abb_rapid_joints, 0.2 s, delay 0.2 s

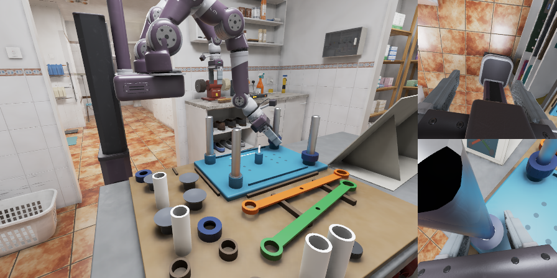R joints 4 35 70 70 -137 40 -5, 470 -312 922, 51 -47 -72, -68 -74 0, 57. L joints -1 26 6 110 0 38 1, 439 182 1136, 0 0 -100, 0 -100 0, 94. Torso joints 873. Base. Camera -109 -884 1192, 40 86 -32, 90 -43 -2
T_ROB_R: MoveAbsJ [3.8,35.3,69.8,69.6,-137.2,39.6,-5.2], vmax, fine, tool0;
T_ROB_R: g_MoveTo 57.3;
T_ROB_L: MoveAbsJ [-1.2,26.0,6.3,110.1,0.1,37.6,1.2], vmax, fine, tool0;
T_ROB_L: g_MoveTo 94.0;
Set_torso [872.8];
Set_base [0.0,0.0,0.0];

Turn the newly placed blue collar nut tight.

T_ROB_R: MoveAbsJ [1.2,35.9,69.0,69.6,-133.7,39.9,-5.9], vmax, fine, tool0;
T_ROB_R: g_MoveTo 55.8;
T_ROB_L: MoveAbsJ [-1.1,26.2,6.3,109.9,0.1,37.7,1.0], vmax, fine, tool0;
Set_base [-0.2,-0.3,-0.1];
